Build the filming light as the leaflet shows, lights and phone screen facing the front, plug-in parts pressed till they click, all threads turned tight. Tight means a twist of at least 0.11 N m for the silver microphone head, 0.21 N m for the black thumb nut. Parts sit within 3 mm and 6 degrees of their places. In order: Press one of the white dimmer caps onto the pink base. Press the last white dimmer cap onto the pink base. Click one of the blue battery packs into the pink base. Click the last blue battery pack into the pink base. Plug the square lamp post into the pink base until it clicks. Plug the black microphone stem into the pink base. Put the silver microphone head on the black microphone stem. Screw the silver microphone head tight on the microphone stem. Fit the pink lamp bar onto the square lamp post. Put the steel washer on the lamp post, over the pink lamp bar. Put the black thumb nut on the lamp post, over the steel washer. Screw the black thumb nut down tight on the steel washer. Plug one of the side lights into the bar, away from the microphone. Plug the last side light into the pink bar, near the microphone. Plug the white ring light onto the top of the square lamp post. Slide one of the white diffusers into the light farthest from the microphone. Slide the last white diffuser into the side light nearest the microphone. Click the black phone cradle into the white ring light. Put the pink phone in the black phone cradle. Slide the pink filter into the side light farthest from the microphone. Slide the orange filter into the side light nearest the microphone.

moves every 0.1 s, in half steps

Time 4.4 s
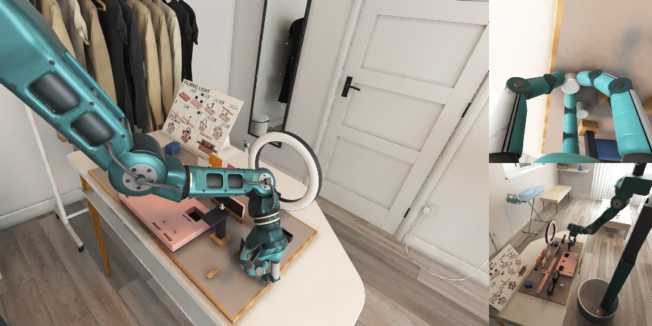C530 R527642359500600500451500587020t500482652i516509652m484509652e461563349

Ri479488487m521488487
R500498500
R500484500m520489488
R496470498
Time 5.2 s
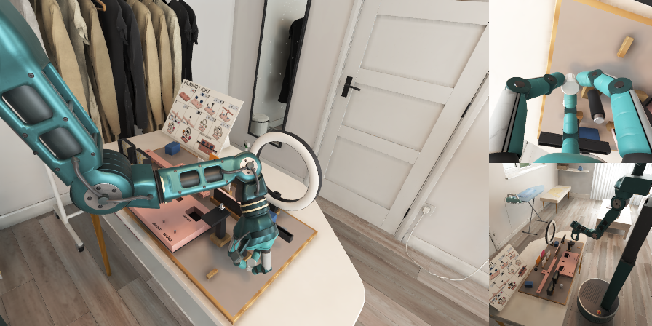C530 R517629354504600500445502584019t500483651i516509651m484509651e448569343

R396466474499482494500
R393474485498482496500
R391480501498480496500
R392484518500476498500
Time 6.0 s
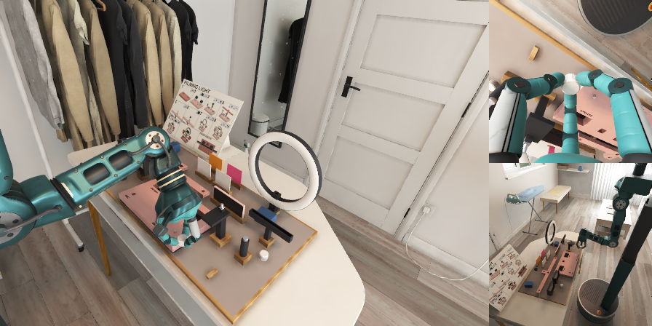C530 R475623366506600501421504561019t500483651i516509651m484509651e416574325

R453530592499480510500
R462536585497482508500
R474532562499486506500
R484522537502492504500
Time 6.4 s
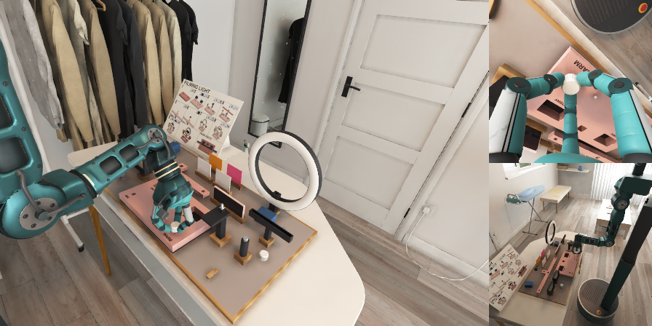C530 R468630381501600499414501551019t500483651i516509651m484509651e422574331

R492510517
hold
hold
hold
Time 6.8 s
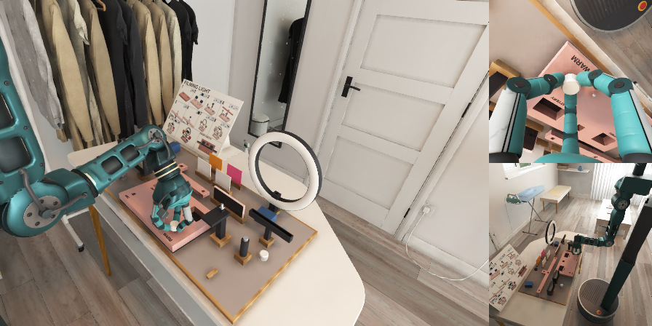C530 R467631383501600500414500551019t500483651i516509651m484509651e422574333

R502502500
R502506500498498502500
R500508500
R500510500498500500500
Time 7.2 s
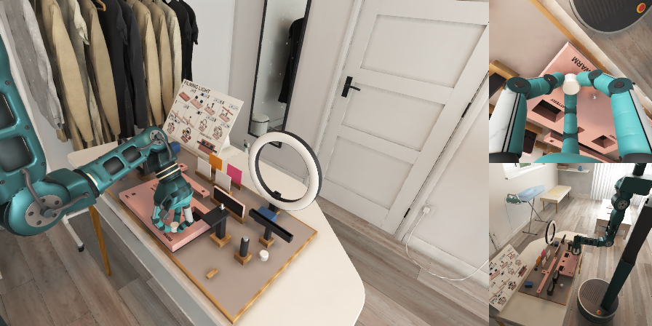C530 R467632383500600499414500550019t500483651i516509651m484509651e423574333

R500510498498500500500
R502510500
R502510500
R500510500
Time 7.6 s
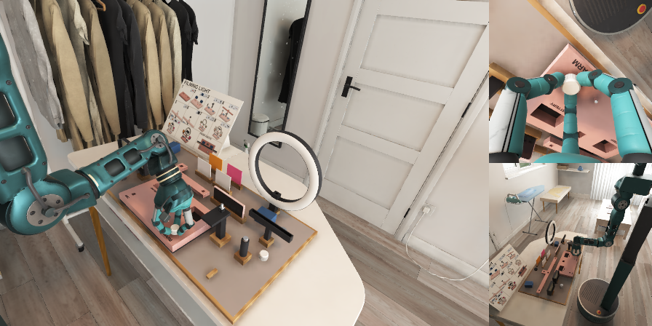C530 R468635383500600498414501550019t500483651i516509651m484509651e423574334

R500506500
hold
hold
R500504500
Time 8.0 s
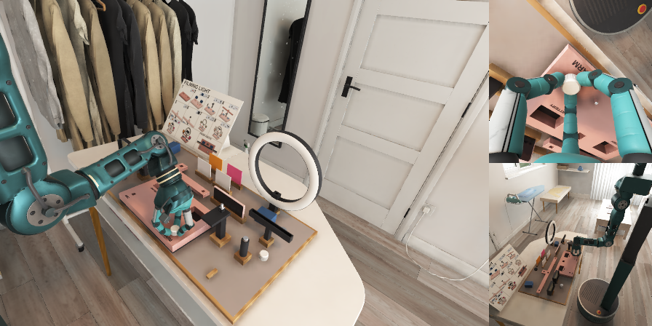C530 R468635383500600498414501550019t500483651i516509651m484509651e423574334

R500510500
R500512500
R500516500
hold
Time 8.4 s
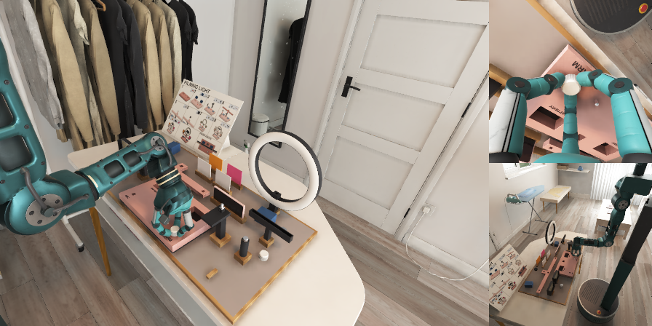C530 R468636383500600499414501550019t500483651i516509651m484509651e423574334

R500512500
R500506500
R500500500t500511495i485491492m515491492
R500498500t500504499i495497498m505497498
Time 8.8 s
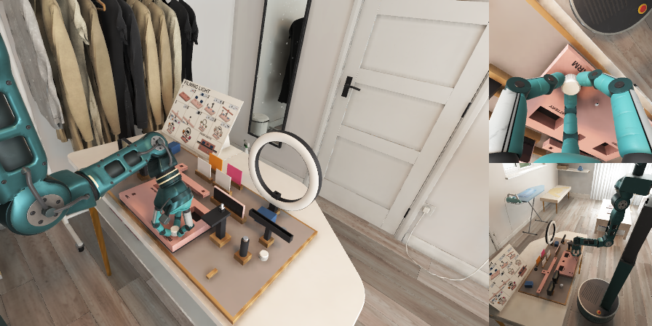C530 R467636383500600498414501550019t500483651i516509651m484509651e423574334

Rt500499500i501500500m500500499
Rm499500500
Rt500499499i501501499m499500499
R502500500t500498500i501501500m499501500
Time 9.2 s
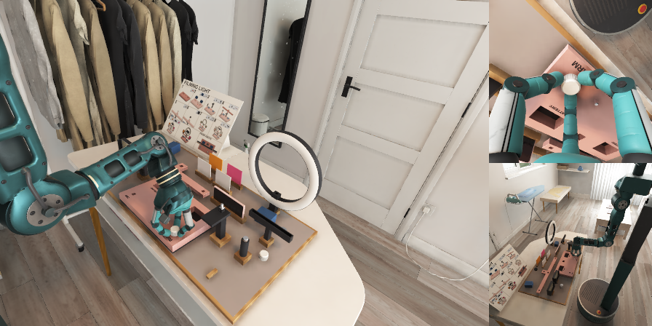C530 R467636383500600498414501550024t500480651i518510651m482510651e423574334

Rt500496500i503502500m497502500
Ri503502500
Rm499501500
Rt500498500m499501500
Rt500498501i502501501m498501501
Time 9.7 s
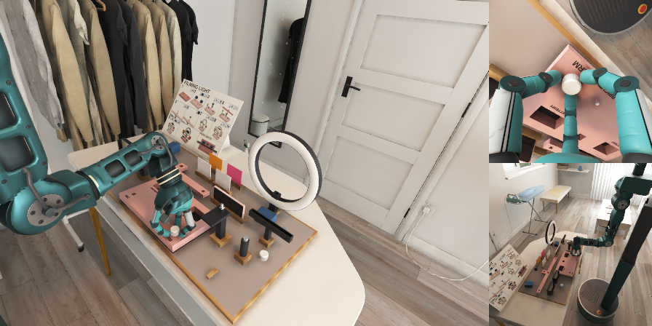C530 R468636383500600498414501550032t500476651i521512651m479512652e423574334

Rt500498501
Rt500498501
Rt500499500
Rm498501500
R498498500m498501501
R498486500498500500500
R498472498
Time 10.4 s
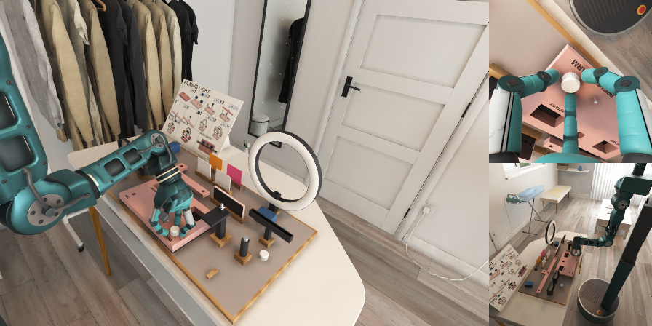C530 R467633383500600498414501550036t500474652i522513652m477513653e423574334

R500454496
R505440490
R522424478498500498500
R542416464498498498500
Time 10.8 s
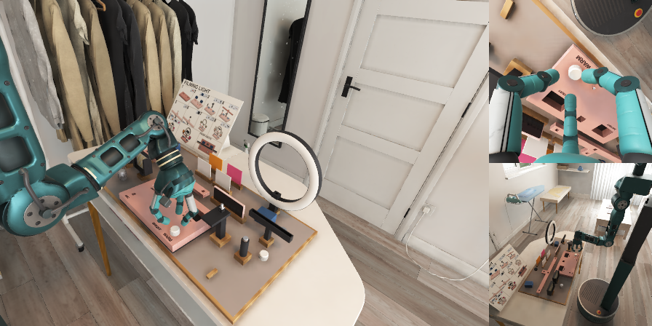C530 R471619379501600497413502550036t500474652i522513652m477514653e423574333

R563424456498496498500
R579440455498494498500
R594460463498492496500
R605480472498490496500
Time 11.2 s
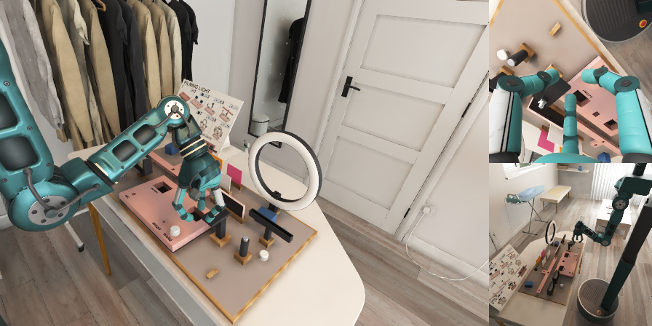C530 R489607370503600497411504545036t500474652i522513652m477514653e426574336

R610498481500488496500
R610514485500486496500
R605532490500484496500
R601546496502484496500
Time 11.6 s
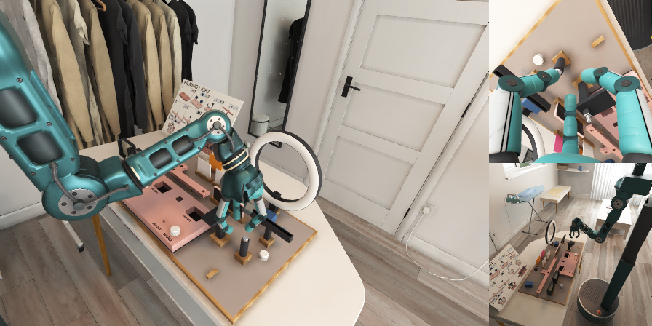C530 R512612367504600498407505535036t500474652i522513652m477514653e437572341

R592564503504484498500
R579578510504484498500
R560586520504484498500
R542586526506488499500
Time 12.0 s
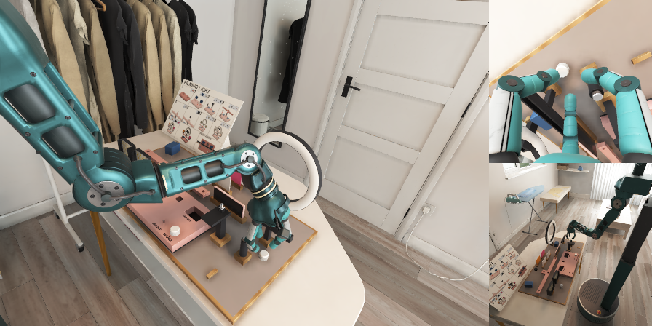C530 R528628370503600501403503524036t500474652i522513652m477514653e448569344

R524568524506492499500
R510544519504494498500
R501522510
hold
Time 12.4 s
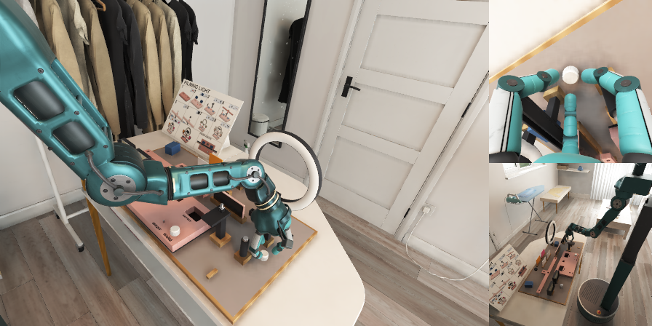C530 R531636373504600503402503521036t500474652i522513652m477514653e453567346

R498502502
hold
hold
R500504500
R500510502
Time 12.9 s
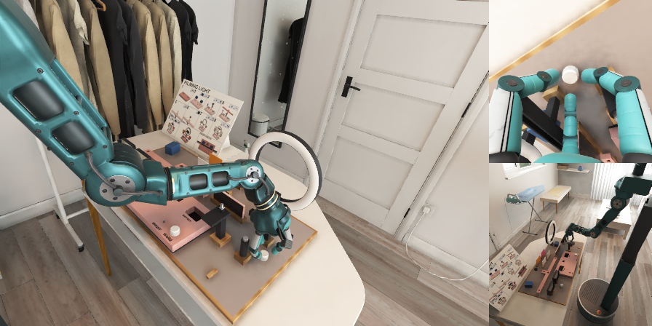C530 R530637373504600503402503521036t500474652i522513652m477514653e452567346

R502520502502500502500
R502526502t500502500i498499500m504498499
R500524500t500505500i496498500m505497499
R500516502m505497499
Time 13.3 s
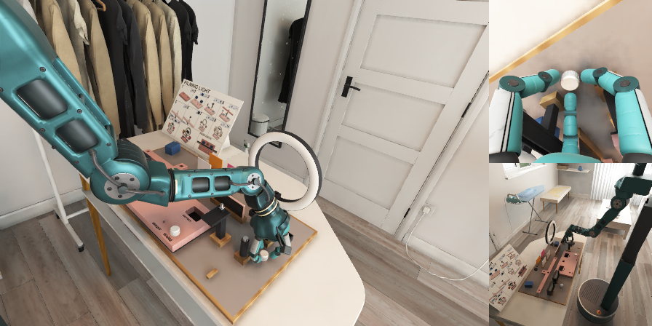C530 R530641373503600504402502521031t500476652i521512652m479512652e454566347

R500508502t500505500i496498500m504498500
Rt500504500i496498500m504498500
Rt500505500i496498500m504498500
Rt500501500i499500500m501500500
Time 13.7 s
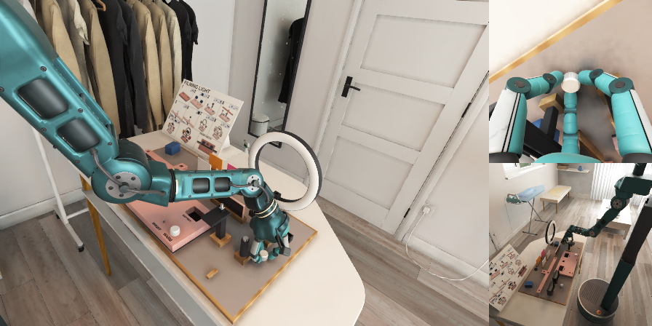C530 R531642373503600504402502521023t500481653i518510653m483510653e455566347

Rt500506497i491495496m508495496
Rt500513494i483490491m516491491
Rt500517491i478487486m521488487
hold
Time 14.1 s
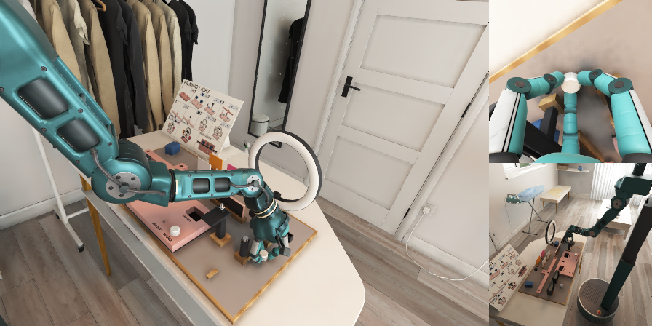C530 R530643373503600504402502521020t500482652i516509652m484509652e455566347

R500498500i479488487
R500486500
R500470498
R496444496500500498500
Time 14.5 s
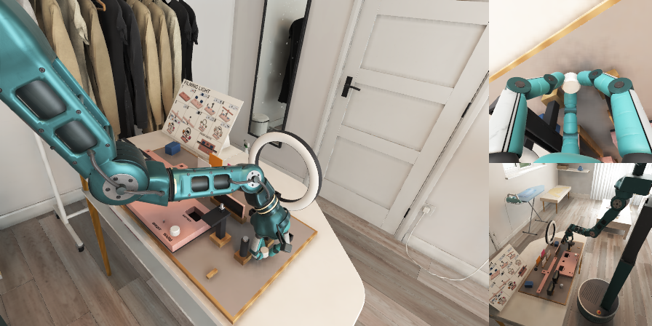C530 R530638373503600504402502521020t500482652i516509652m484509651e453567347

R491422491500500496500
R477410486501502494500
R462406482501502492500
R441414486503502492500
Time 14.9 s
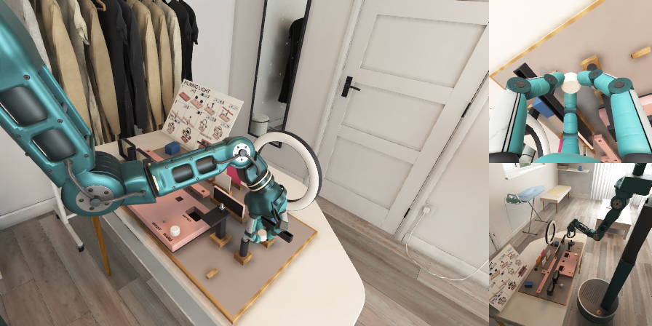C530 R524618370510599505403508522020t500482652i516509652m484509651e445570343

R424428495503502492500
R409446503503502494500
R402460513504500498500
R398476520
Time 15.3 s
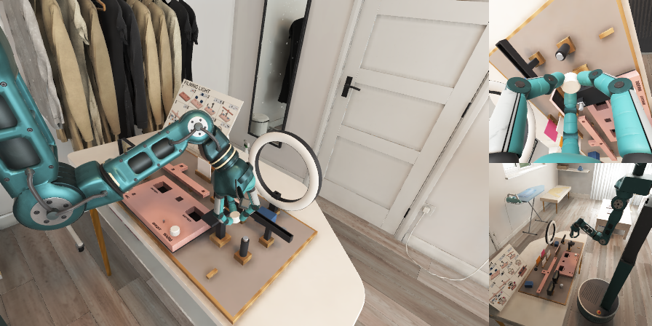C530 R505607372514599508403512523020t500482652i516509652m484509651e430574337

R395488524504500504500
R397500528505498507500
R398512532503498508500
R404528537501498508500
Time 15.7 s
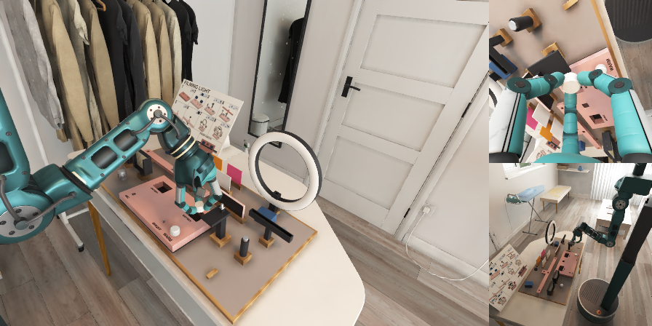C530 R482607378510599510403508523020t500482652i516509652m484509651e420574329

R411544544499498510500
R419558546495498510500
R427568545493498507500
R436572542493500505500
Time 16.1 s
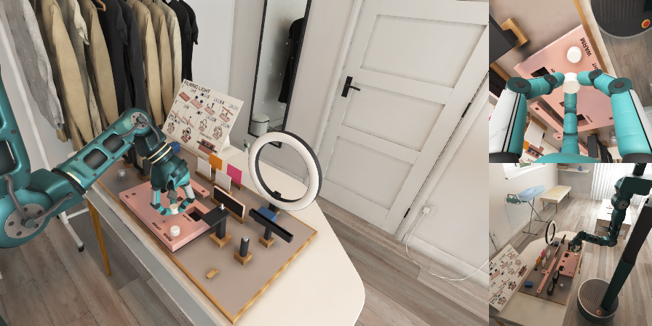C530 R465620388505600506402504521020t500482652i516509652m484509651e420574327

R446568535495500506500
R462552522496500504500
R477534514
R489516507
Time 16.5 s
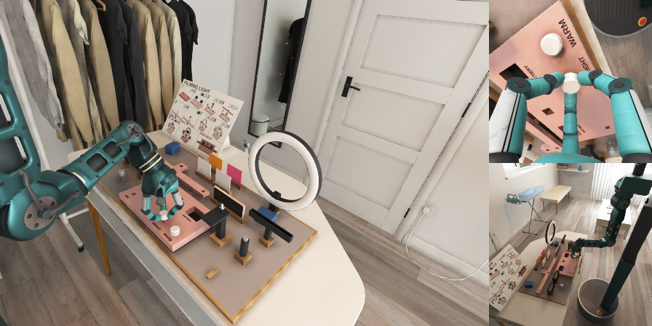C530 R457630392504600504402503521020t500482652i516509652m484509651e421574330

hold
hold
hold
R500502498500500504500i479488487m520490489
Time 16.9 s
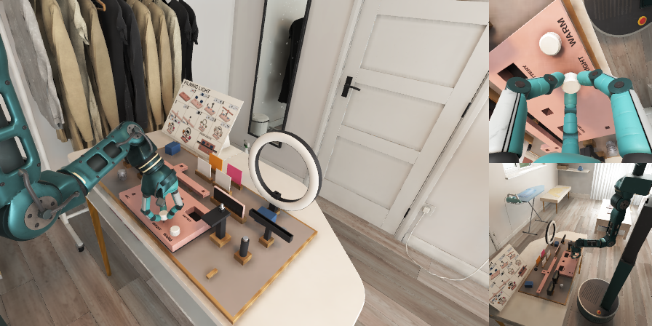C530 R457631392503600504402502521020t500482652i516509652m484509651e421574330

R500506498499500508500
R502508500499500510500
R502510500499500512500
R502510500499500508500
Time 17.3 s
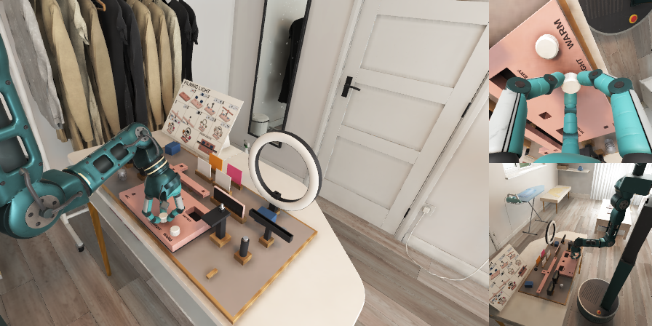C530 R457633392495600503402495521020t500482652i516509652m484509651e422574331

R500510500500500504500
R498510500
R500508500
R500506500
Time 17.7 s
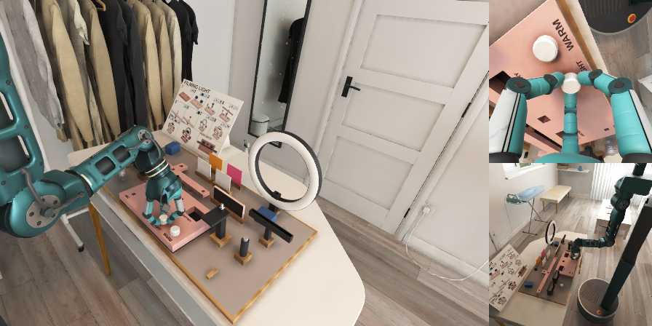C530 R457635392494600503403494522020t500483652i516509652m484509651e422574332

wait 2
Ri478488486m520490489
Rm520490489
R500502498m520490489
R500506498m520490489
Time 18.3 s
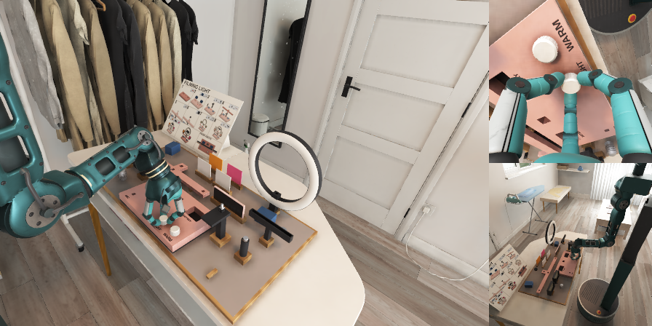C530 R457635392494600503403494521020t500483652i516509652m484509652e422574331

R500512500m520490489
R500514500m520490489
R498514500t500514493i479488487m520490489
Rm521490488
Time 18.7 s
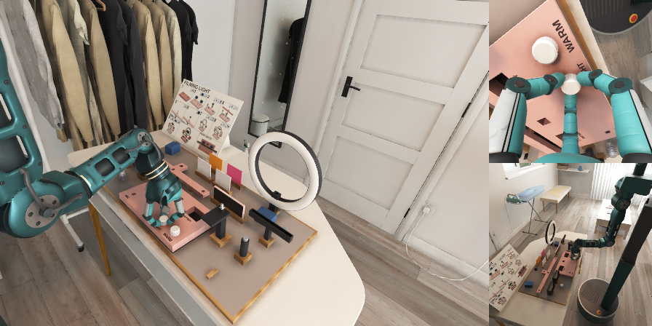C530 R457636392495600503402495522019t500483651i516509651m484509652e422574332

R498508500m520490488
R500502500m520490488
R500498500t500507497i489494494m511495495
Rt500501500i499500500m500500501
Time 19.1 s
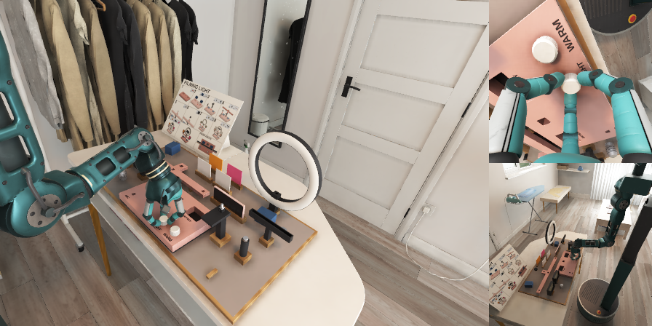C530 R457635392495600503403494522021t500482651i517510652m484509652e422574332

R500498498t500499500i501500500m499500500
Rm499501500
Rt500499499i501501499m499501499
Rt500498499i502501499m498501499
Rt500496499i503502499m497502499
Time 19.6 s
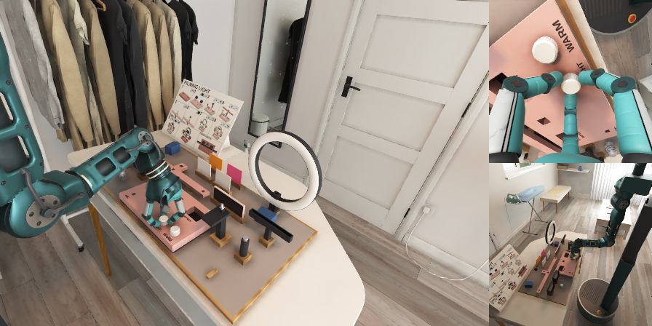C530 R457635392494600503403494522026t500480651i519511651m481511652e422574332

Rt500497500i502501500
Rt500498501i502501501m497501501
Rt500498501i502501501
Rt500498501
Rt500498501
Rm499500500
hold
Rt500498500
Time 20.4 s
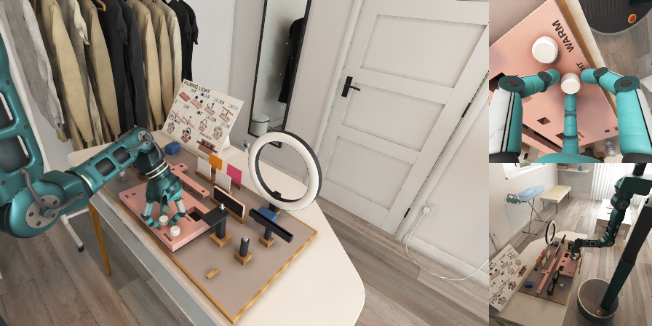C530 R457635392495600503403494522034t500475652i522513652m477513652e422574332

R500494500
R500482502500500498500
R498470504502502498500
R493462509508506501500
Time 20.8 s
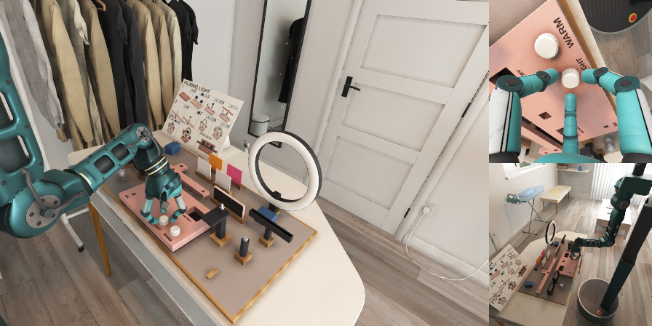C530 R457632392495600504403495522036t500473652i522513652m477513652e422574331

R484460523517516508500t500501500
R472460541529528515500
R460460556538536524500
R453460566543544530500
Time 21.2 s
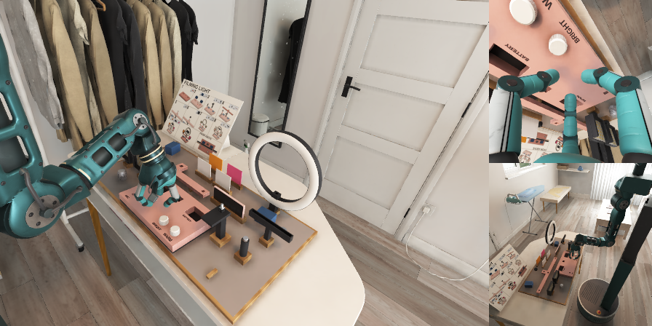C530 R451623401488596526410479537035t500474652i522513652m477513652e422574331

R451458568543550534500
R450458563540552540500
R448462559534552544500
R449468553526552547500
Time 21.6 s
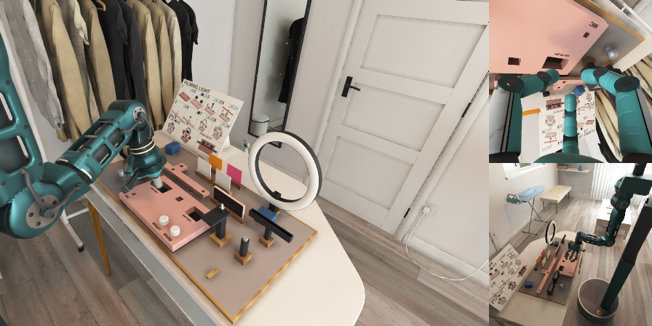C530 R440613416480579559440443556035t500474652i522513652m477513652e422574331

R447476547517550550500
R446488539509548549500
R453498526502538540500
R466504515497524528500
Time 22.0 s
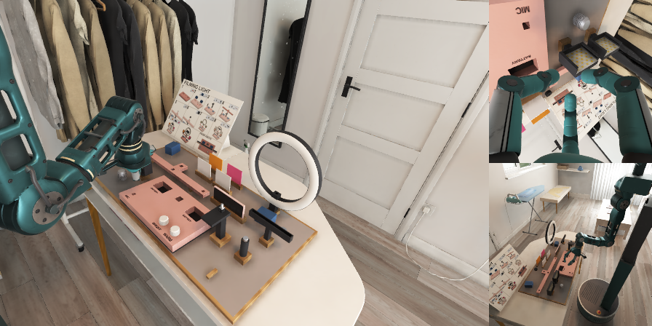C530 R428610425479566572485425564035t500474652i522513652m477513652e422574333

R481504506496512518500
hold
R500502500
hold
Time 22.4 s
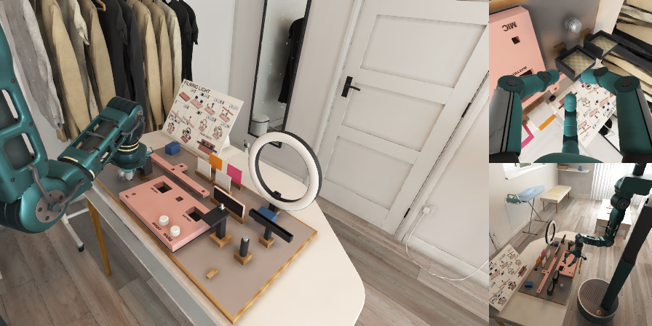C530 R426610426478566572494425566035t500474652i522513652m477513652e422574334

hold
Rt500503501i500500501m500500501
Rt500516501i497498503m500500505
Rt500537496i498499508m505497507
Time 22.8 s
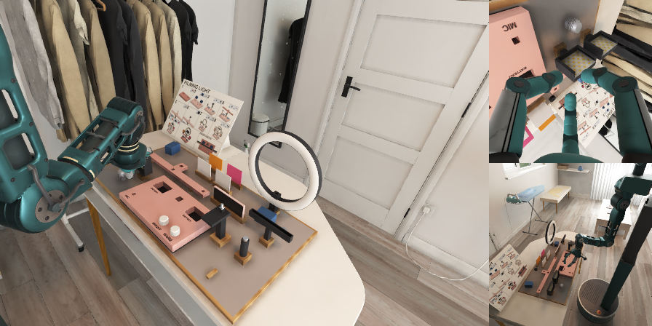C530 R426610426478566572494425566029t500484654i521512655m476514656e422574334

Rt500548487i499499509m505497507
Rt500542483i494497505m507496504
Ri494497501
Ri495497500m505497500
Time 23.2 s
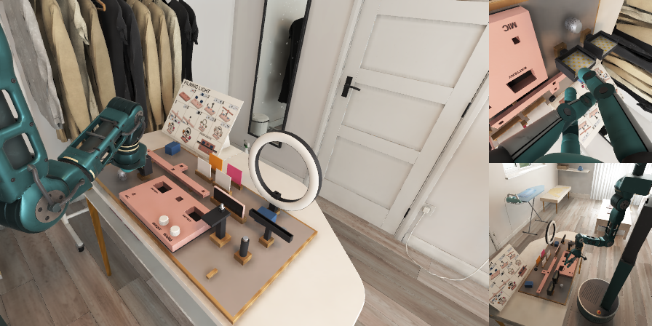C530 R426610426478566572494425566032t500532638i518510662m482510662e422574334

Rt500504496i497498500
Rt500502498
B501500498
B503500491
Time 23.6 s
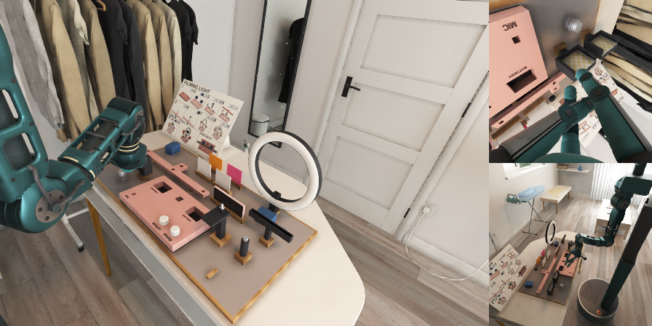C530 R426610426478566572494425566030t500535635i516509662m485509662e423574334

B506500480
B509500468
R504500500 B512500459
B514499450
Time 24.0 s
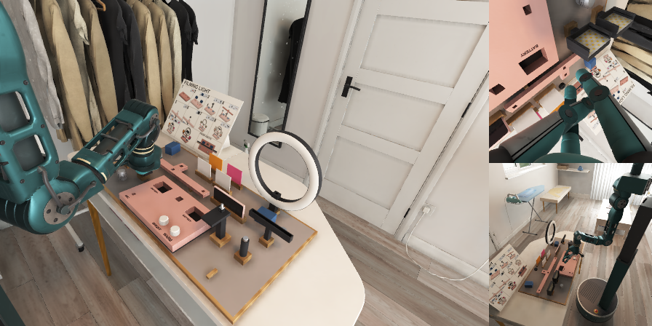C530 R441610425486566574501425566030t500535635i515509662m485509662e427574334

B517499442
R502500500 B519499436
B521499431
B522498426
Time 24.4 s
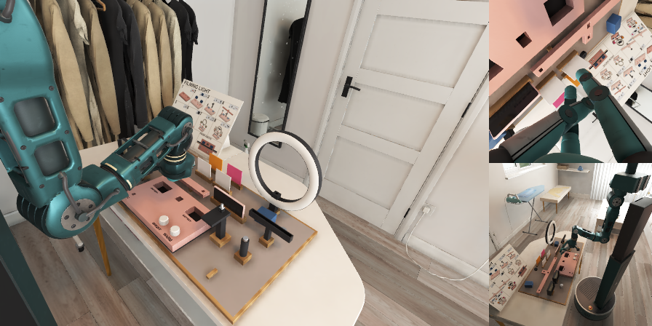C530 R469610420501566575514425565030t500535635i515509662m485509662e436574333

B523498423
B523498423
R500498498 B523498422
B523498423
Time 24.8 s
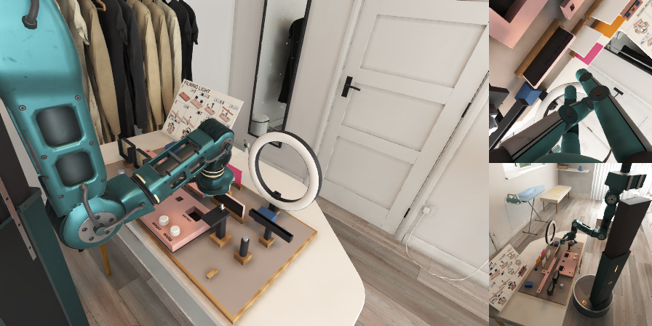C530 R500610405519566573530425560030t500535635i515509662m485509662e447574329

B522498426
B521498431
B519499437
B517499443
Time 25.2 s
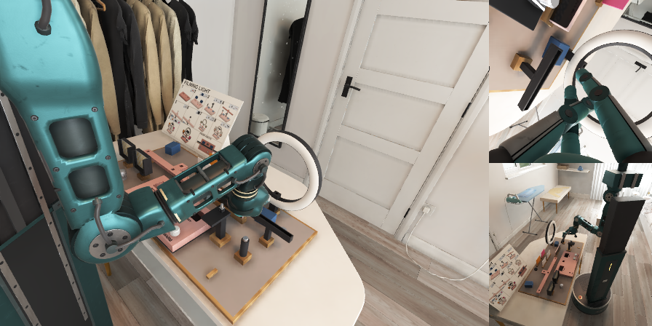C530 R524610388533566568541425552030t500535635i515509662m485509662e457574324

B515499449
R498500502 B513499458
B510499468
B506499478
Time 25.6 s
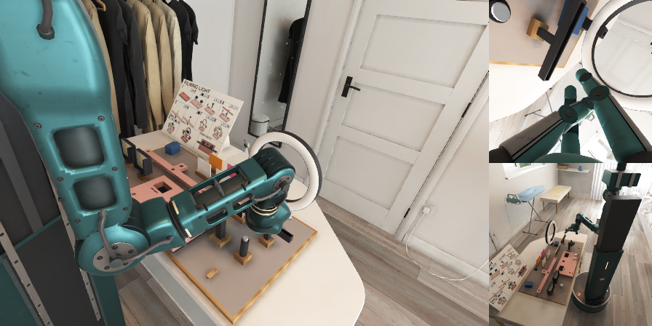C530 R536610375541566563547425547030t500535635i515509662m485509662e462574320

B503500488
hold
hold
R498500502
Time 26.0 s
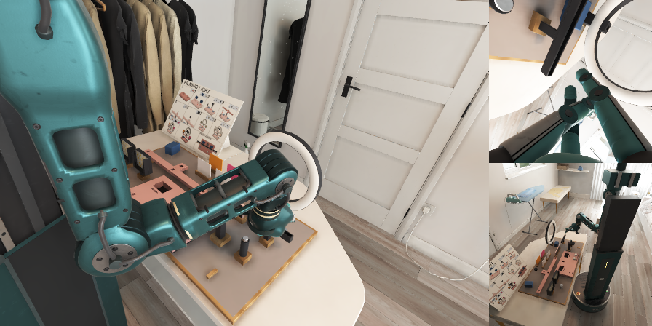C530 R536610374542566563548425546030t500535635i515509662m485509662e462574319

hold
hold
hold
hold
